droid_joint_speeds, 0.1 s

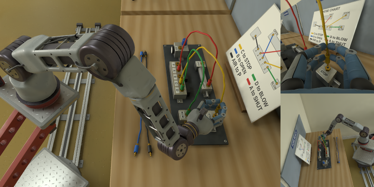R joints 82 59 93 108 78 -64, 597 -649 122, 97 -24 -4, -24 -97 1, 1, tips 19 -9 144, 18 8 144, -18 13 145, -18 -12 145. Torso joints 432. Base. Camera 18 -694 828, 51 36 -78, 58 -82 0

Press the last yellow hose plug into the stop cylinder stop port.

[-0.02, 0.12, -0.08, 0.04, 0.08, 0.03, 1.00, 0.000, 0.000, 0.000, 0.000, 0.000, 0.000, 0.000, 0.000, 0.000, 0.000, 0.000, 0.000, 0.000, 0.000, 0.000, 0.00]
